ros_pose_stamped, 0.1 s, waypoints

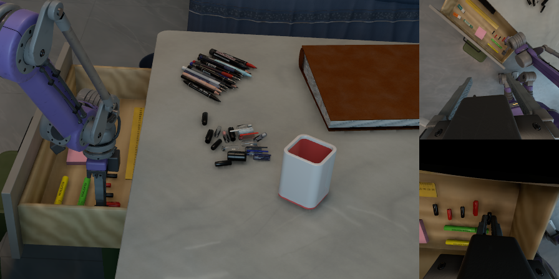R 484 95 39, -1 0 -100, -71 -71 0, 9. L 401 248 533, 0 0 -100, 0 -100 0, 80. Camera -150 -820 979, 59 57 -57, 72 -70 5
right_pose: {position: {x: 0.4840, y: 0.0949, z: 0.0391}, orientation: {x: 0.924, y: -0.382, z: -0.002, w: 0.002}}
right_gripper: {position: 0.0088}
left_pose: {position: {x: 0.4006, y: 0.2482, z: 0.5329}, orientation: {x: 1.000, y: 0.000, z: 0.000, w: 0.000}}
left_gripper: {position: 0.0800}

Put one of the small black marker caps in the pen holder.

right_pose: {position: {x: 0.4840, y: 0.0947, z: 0.0630}, orientation: {x: 0.925, y: -0.379, z: -0.002, w: -0.001}}
right_gripper: {position: 0.0065}
left_pose: {position: {x: 0.4004, y: 0.2482, z: 0.5340}, orientation: {x: 1.000, y: 0.000, z: 0.000, w: 0.000}}
